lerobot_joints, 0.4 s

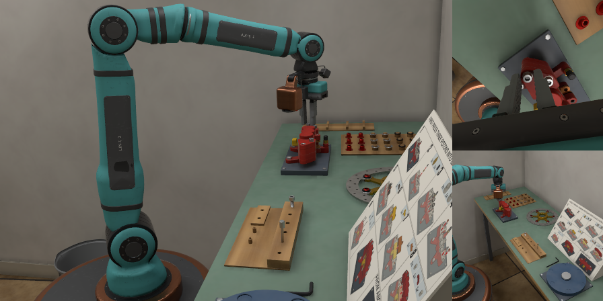R joints -24 0 107 0 74 144, 593 237 100, 0 0 -100, 86 -50 0, 20. Camera 550 -1178 505, -15 94 -32, 99 12 -9
{"j1.pos": -24.1, "j2.pos": -0.4, "j3.pos": 106.5, "j4.pos": -0.2, "j5.pos": 73.7, "j6.pos": 144.3, "grip.pos": 18}

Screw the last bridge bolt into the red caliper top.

{"j1.pos": -20.0, "j2.pos": -3.1, "j3.pos": 106.5, "j4.pos": -0.2, "j5.pos": 76.4, "j6.pos": 139.7, "grip.pos": 18}
